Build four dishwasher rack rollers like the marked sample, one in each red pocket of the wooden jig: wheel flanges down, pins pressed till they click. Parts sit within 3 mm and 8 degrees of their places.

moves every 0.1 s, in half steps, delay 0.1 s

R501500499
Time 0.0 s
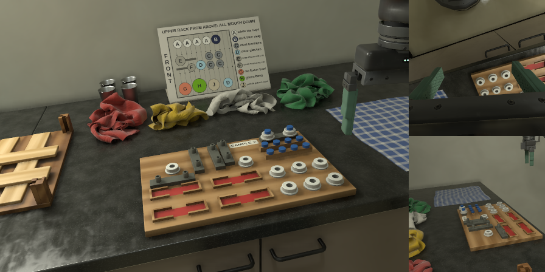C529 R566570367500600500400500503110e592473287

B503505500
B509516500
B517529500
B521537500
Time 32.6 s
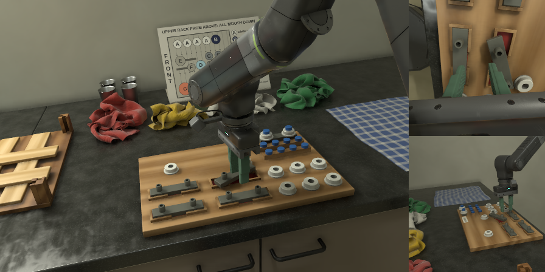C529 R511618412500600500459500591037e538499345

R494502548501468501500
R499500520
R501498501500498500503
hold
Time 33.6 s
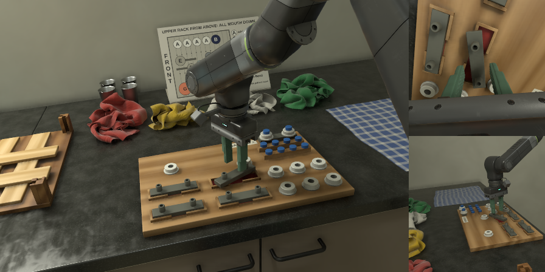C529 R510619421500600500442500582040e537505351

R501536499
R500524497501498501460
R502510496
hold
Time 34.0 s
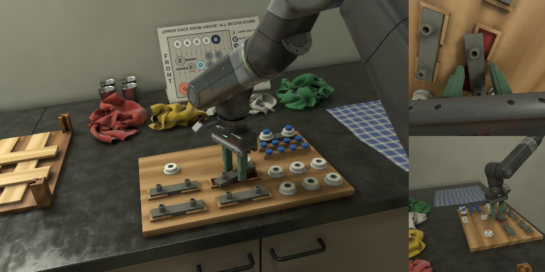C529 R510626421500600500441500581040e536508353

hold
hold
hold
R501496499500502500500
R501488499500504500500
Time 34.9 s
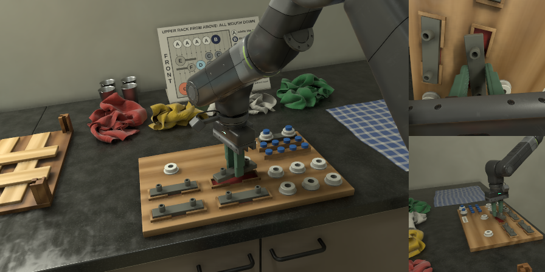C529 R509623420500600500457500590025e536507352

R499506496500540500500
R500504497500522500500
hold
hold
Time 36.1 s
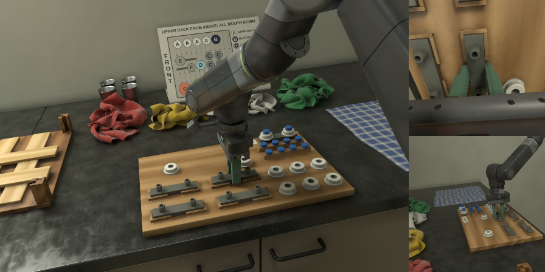C529 R509627420500600500480500598025e535509353

hold
hold
R501498499500500500514
R501498499500500500512
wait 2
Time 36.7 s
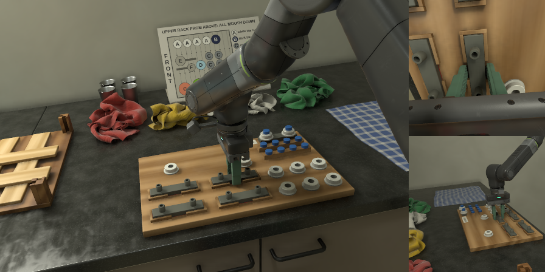C529 R509627420500600500480500598038e534509354

R503494497
R503472497
R506450497500500500508
R525452501
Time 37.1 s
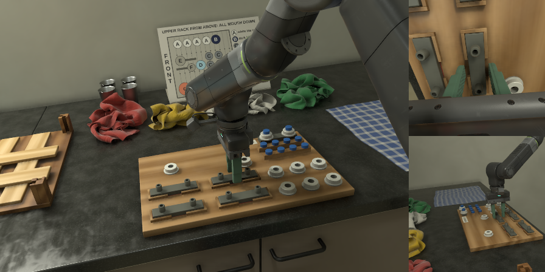C529 R509624420500600500480500598037e535508353

R552470507
R587486513
R611494516
R598496514
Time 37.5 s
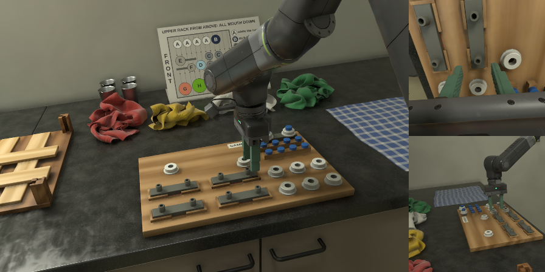C529 R523618422500600500480500598045e542503352

R569498508
R534500502
R513498499
hold
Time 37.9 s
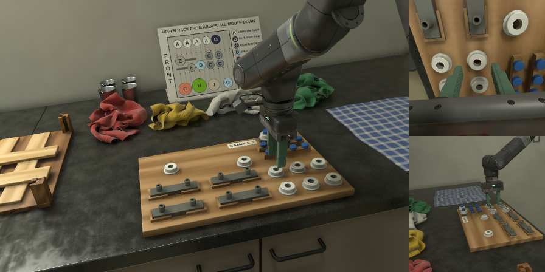C529 R535618424500600500480500598045e550501353

hold
R500522500
R500544500
R500544497
R500526497501502501460
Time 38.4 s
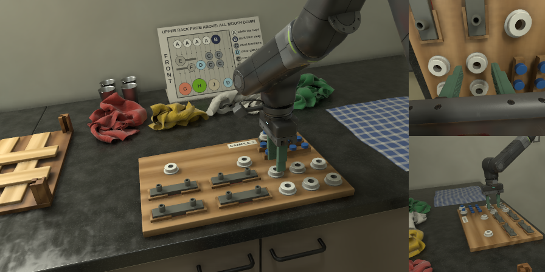C529 R535623424500600500480501598045e549503355

R502512496501502501460
R503504497500500500460
hold
hold
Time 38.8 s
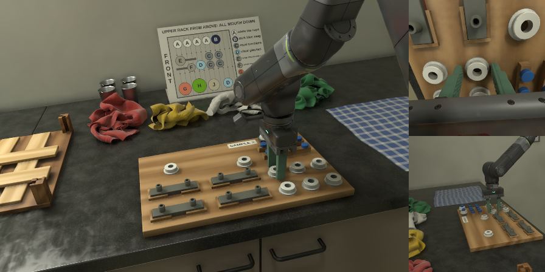C529 R535627424500600500481500598045e548505357

R501498499500500500467
R500494497
R496482498
R486462496
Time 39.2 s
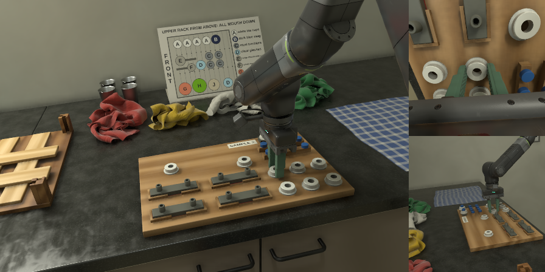C529 R535627424500600500481501598032e548505357

R458436492
R431418489
R431428489
R449452491
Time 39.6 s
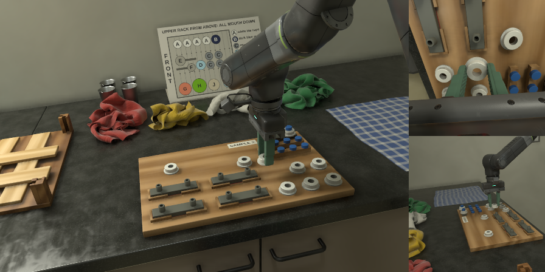C529 R526615423500600500481500598032e546501351

R475476496
hold
hold
R503498497
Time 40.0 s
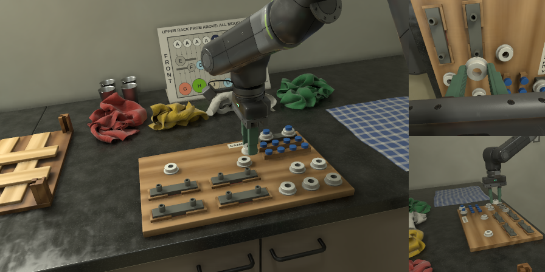C529 R519608422500600500481500598032e544499348

hold
hold
R495530497
R489558497
R492556497
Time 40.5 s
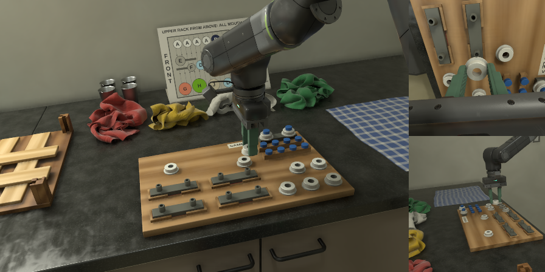C529 R519611422500600500481500598032e543500349

R499534499
R503522497
R503518497
R501510499
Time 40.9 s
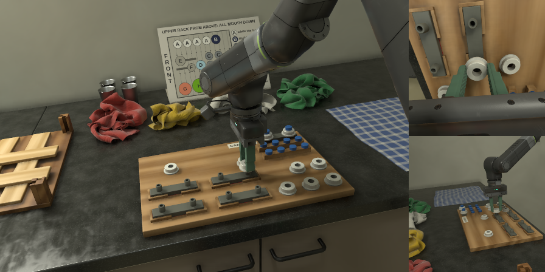C529 R517620421500600500481500598032e540504352

R501502499
hold
hold
R501506499
R501514499501500501515
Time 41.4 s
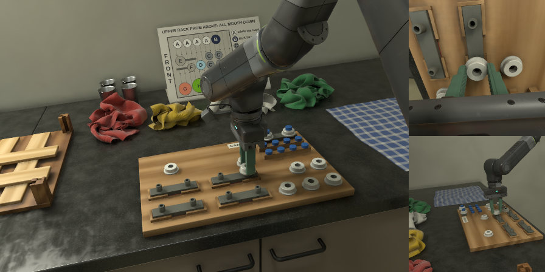C529 R517622421500600500481500598032e540505353

R501510499501500501512
hold
R502498496
hold
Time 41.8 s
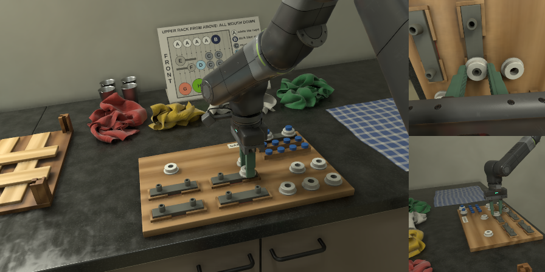C529 R517624422500600500481500598032e540506354

hold
R503494500
R508478500
R520462501
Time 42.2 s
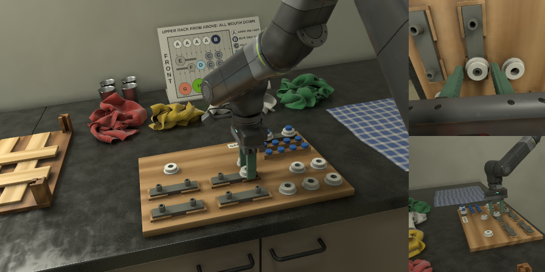C529 R517624421500600500481500598044e540506353

R553468506
R589486512
R614496519
R623498521
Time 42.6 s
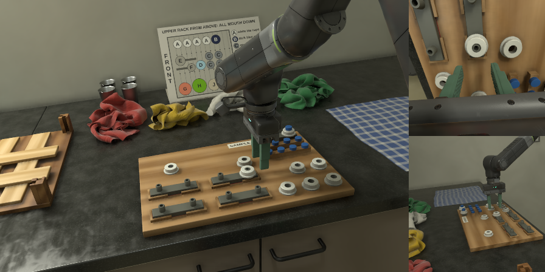C529 R528618423500600500481500598044e546502353

R625500520
R619498519
R597498515
R567498509
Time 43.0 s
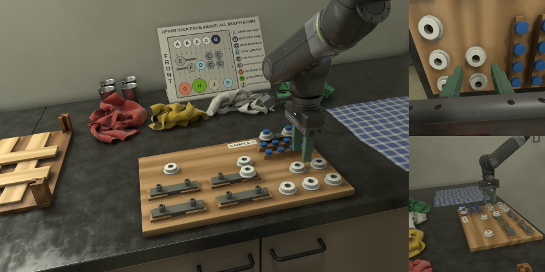C529 R554618428499600500481500598044e559500356

R534498502500500497500
hold
hold
hold
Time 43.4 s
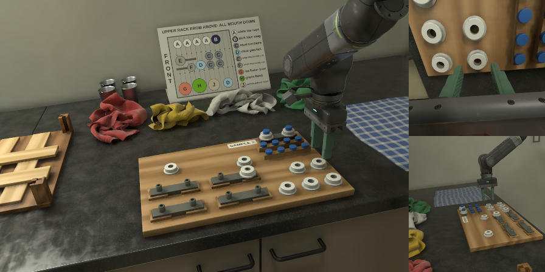C529 R563618429500600500481500598044e563500357

R500522500
R500544500
R500544500
R500528497500500500460
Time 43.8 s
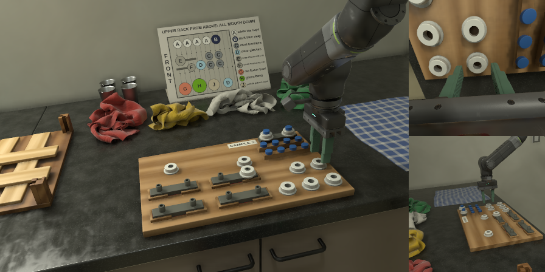C529 R563623429500600500481500598044e563503360

R500512497501500501460
R501504499501500501460
R501498499500500500500
R500498497500500500468
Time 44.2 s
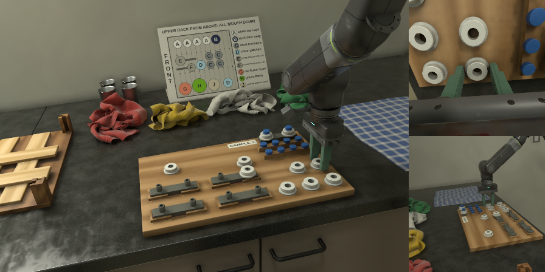C529 R563627429500600500481500598032e562505362

hold
R501496499
R501482499
R497462497
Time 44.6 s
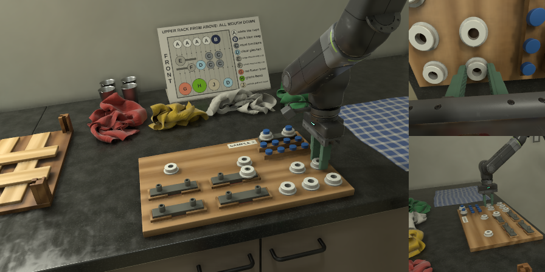C529 R563627429500600500481500598032e562504361

R481436488
R460418477
R430428461
R405452448
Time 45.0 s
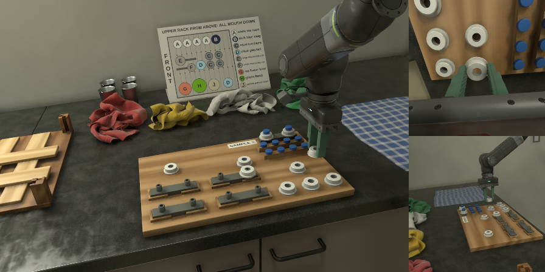C529 R559615427500600501481499598032e562498354

R393476443
R391492441
R394498442
R393500440
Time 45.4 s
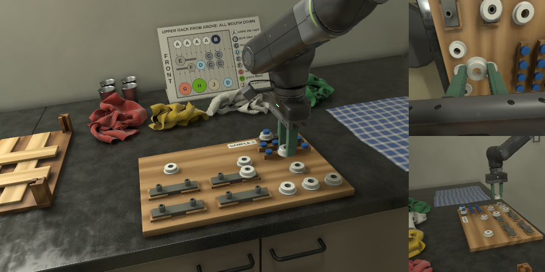C529 R536608416500600501481500598032e553493344

R394498442
R398498443
R420498456
R448498469
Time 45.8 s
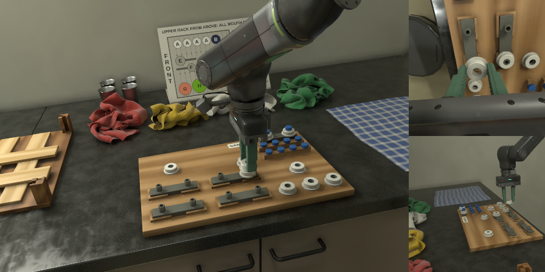C529 R513608404501600501481500598032e543492337

R475498484
hold
hold
hold
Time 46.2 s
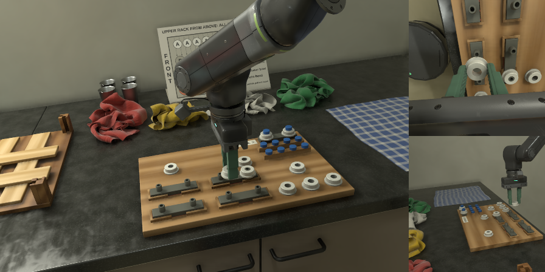C529 R506608400500600500481500598032e540493335

R496530498
R490558495
R493556495
R500536497
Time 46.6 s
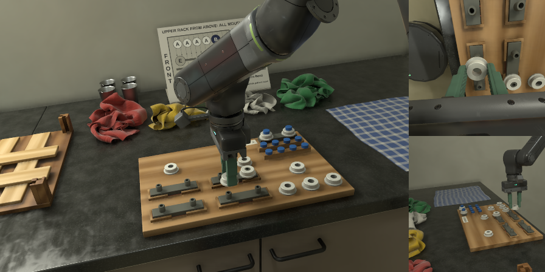C529 R505615400500600500481500598032e537496337

R503524497
R501518499
R501510499
hold
